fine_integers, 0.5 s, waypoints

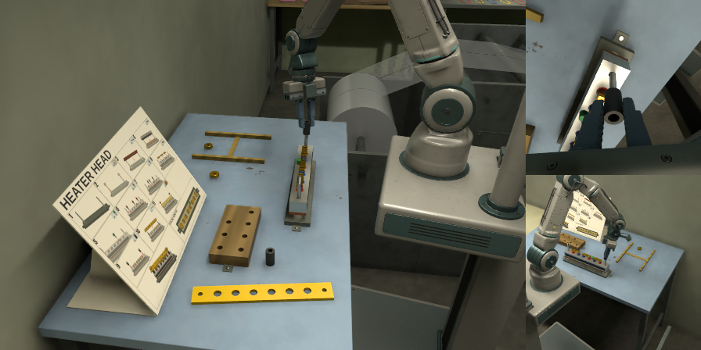R 408 -101 151, -16 19 -97, -76 -65 0, 20. Base. Camera 162 1023 702, 27 -80 -54, -95 -32 -1
40802,-10149,15084,-27360,12704,3390,1958,0,0,0

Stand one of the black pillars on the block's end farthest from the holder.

40820,-10142,10492,-27302,12814,3362,0,1,2,-1
